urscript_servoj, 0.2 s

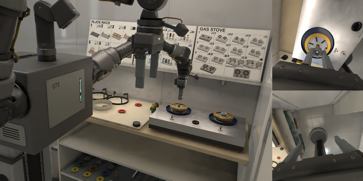R joints 164 -1 -141 92 -32 72 -172, 449 -76 480, 0 0 -100, 0 -100 0, 110. L joints -41 127 -4 69 -49 42 -80, 438 717 179, 0 0 -100, 4 -100 0, 29. Torso joints 722. Base. Camera 620 -650 631, -32 90 -30, 94 35 5
servoj([2.8594, -0.0160, -2.4564, 1.6134, -0.5539, 1.2527, -3.0050]) # right
rq_move(0) # right
servoj([-0.7162, 2.2101, -0.0691, 1.1963, -0.8575, 0.7389, -1.3904]) # left
rq_move(189) # left
set_torso([0.722])
set_base([0.000, 0.000, 0.0000])

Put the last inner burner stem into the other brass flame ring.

servoj([2.8574, -0.0169, -2.4578, 1.6115, -0.5536, 1.2525, -3.0059]) # right
servoj([-0.7204, 2.2113, -0.0677, 1.1933, -0.8562, 0.7409, -1.3900]) # left
rq_move(211) # left
